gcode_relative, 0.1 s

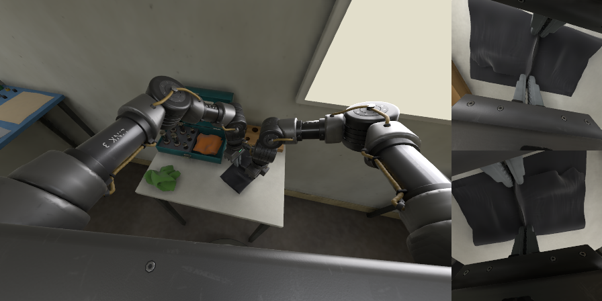R 470 -89 14, 5 6 -100, 80 -60 0, 3. L 527 -15 15, -10 -12 -99, -80 60 1, 6. Base. Head 5 55. Camera 120 6 693, 57 5 -82, 9 -100 0

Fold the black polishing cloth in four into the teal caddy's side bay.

T1 G91 G1 X0.4 Y-0.3 Z2.0 A0.0 B0.0 C0.0 S0.0
T2 G91 G1 X0.0 Y0.5 Z1.9 A0.0 B0.0 C0.0 S6.5
